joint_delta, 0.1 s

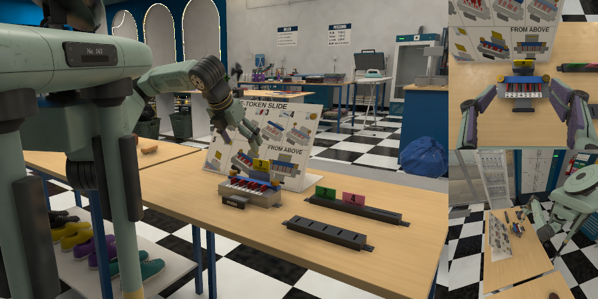R joints -14 114 58 133 86 102 -98, 476 -309 184, 52 -24 -82, -42 -91 0, 95. Torso joints 573. Base. Camera -450 -497 415, 94 24 -26, 25 -97 -3

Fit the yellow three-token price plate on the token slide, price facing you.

done
